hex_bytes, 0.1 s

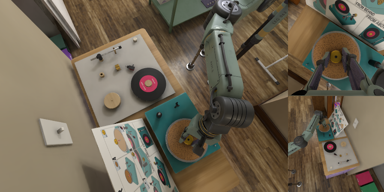R 150 571 -2, -15 95 -26, -86 0 51, 35. Base. Camera 683, -4 96 29, 100 4 0

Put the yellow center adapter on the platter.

7F67FF820800800800BC2800800800
